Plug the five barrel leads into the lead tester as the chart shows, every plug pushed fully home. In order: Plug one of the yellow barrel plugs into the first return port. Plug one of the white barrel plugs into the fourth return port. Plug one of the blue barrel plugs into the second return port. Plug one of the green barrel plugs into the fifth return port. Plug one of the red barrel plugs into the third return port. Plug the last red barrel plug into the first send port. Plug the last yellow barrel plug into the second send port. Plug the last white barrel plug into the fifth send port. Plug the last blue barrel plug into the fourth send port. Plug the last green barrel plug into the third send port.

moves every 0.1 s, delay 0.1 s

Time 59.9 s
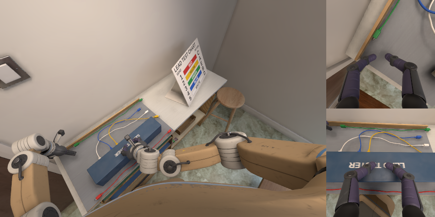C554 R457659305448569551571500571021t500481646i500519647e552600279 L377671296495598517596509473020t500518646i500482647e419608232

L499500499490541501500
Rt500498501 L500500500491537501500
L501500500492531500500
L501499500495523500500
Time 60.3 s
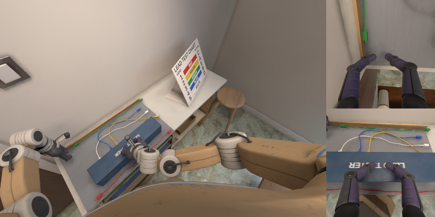C554 R457659305448569551571500571021t500481646i500519647e552600278 L377672295499600504567504426020t500518646i500482647e411604237

Ri500504502 L501499500497513500500
Ri500504501 L501499500498506500500
L501499500499502500500
Rt500498500i500503501
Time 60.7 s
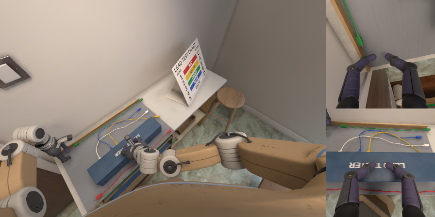C554 R457659304448569551571500571021t500481646i500519647e552600278 L376672295500600500553500415020t500518646i500482647e409603239

hold
Rt500498501 L501498499
Rt500499501i500502502
L501498500501498500500t500505500i500495500
L502499502503489500500
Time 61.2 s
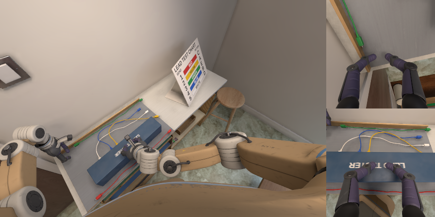C554 R457659304448569551571501571022t500481646i500519647e552600278 L377672295500600500554500416022t500519646i500481647e410603238

L502499504505479500500i500496500
L503499506507468499500
Rt500500501i500501502 L504498509509460499500
Ri500501501 L504499509510456499500
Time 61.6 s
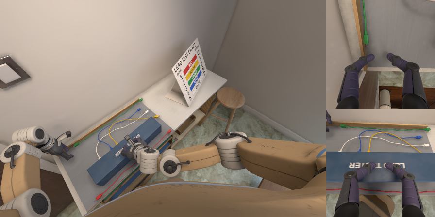C554 R457659305448569551571500571021t500481646i500519647e552600278 L377672298499600509583506445029t500523646i500477647e414605237

L504499509510456499500
L504499510510457499500
Ri500500501 L504499510510457499500e512504493
Rt500499500 L504498510510456500500e510503494
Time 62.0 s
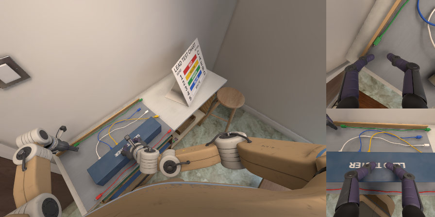C554 R457659304448569551571501571021t500481646i500520647e552600278 L378672303492597521600507506029t500523646i500477647e421607234

L504499510510457500500e510502497
Ri500499501 L504500510510459499500
L503503510509463499500
Rt500501500 L501507508506475500500
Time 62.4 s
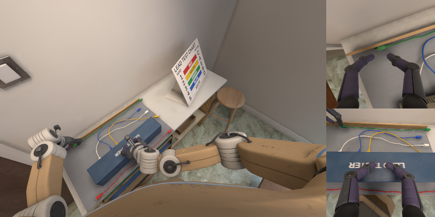C554 R457659305448569551571500571021t500480646i500519647e552600278 L379673307480595525579501561029t500523646i500477647e425608235

L499511506502488501500
L498511503
Ri500499501 L499507502500499500500
L500503500
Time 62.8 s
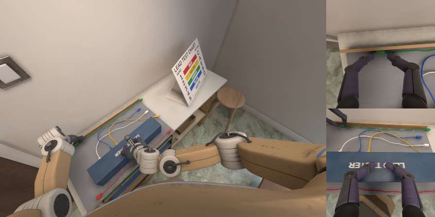C554 R457659304448569551571500571021t500480646i500519647e552600278 L378677309476594525572500569029t500523646i500477647e425606239

Rt500502500
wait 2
Ri500499500 L501499500t500495500i500505500
L500499501
Ri500498500 L500499501i500505500
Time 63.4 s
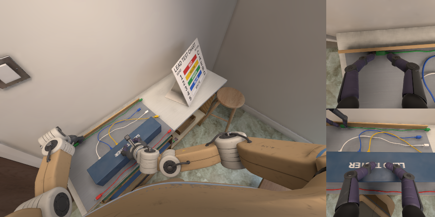C554 R457659305448569551571500571021t500481646i500519647e552600278 L378678309476594525572500569025t500521646i500479647e425606239

Lt500496500i500505500
Lt500495500i500501500
Rt500502499 Lt500498499i500503499
Ri500497500 Lt500495498i500508497
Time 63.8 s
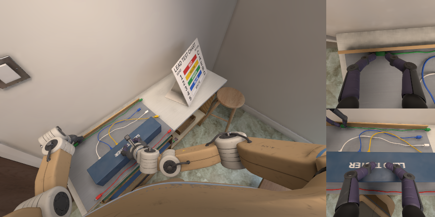C554 R457659305448569551571501571021t500481646i500519647e552600278 L378678310476594525572500569020t500518647i500481647e425606239

Lt500492496i500513495
Rt500503500
Lt500491497i500512496
Ri500497500 Lt500493497i500510497
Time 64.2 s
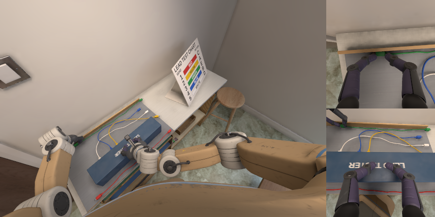C554 R457659305448569551571500571021t500481646i500519647e552600278 L378678310476594525572500569017t500518646i500484645e425606239

Ri500496500 Lt500494498i500507498
Lt500493498i500508498
L502500498t500492497i500509497
L504500496t500491497i500510497
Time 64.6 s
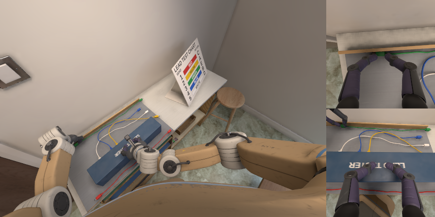C554 R457659305448569551571501571021t500481646i500519647e552600278 L378677310476594525572500569016t500518646i500485645e425606239

L505500492
Ri500495500 L505499488
Rt500503499 L505499484
L505499482
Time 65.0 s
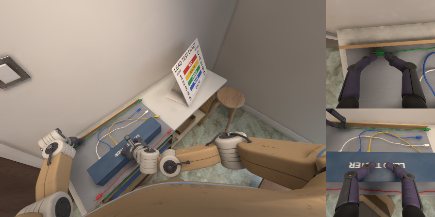C554 R457659304448569551571500571021t500481646i500519647e552600278 L380677305476594525572500569016t500517646i500484646e427608235

L505499479
L504500479
L503500482
L503499487
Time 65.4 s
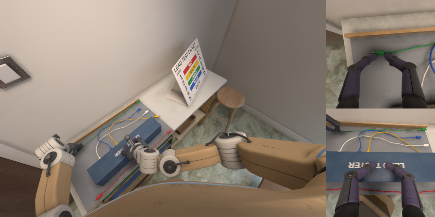C554 R457659305449569551571500571019t500482646i500518647e551600279 L381677298476594525572500569016t500517646i500484646e430610228

Rt500502500 L502499493
hold
hold
Ri500496499 L500498499t500493497i500510496
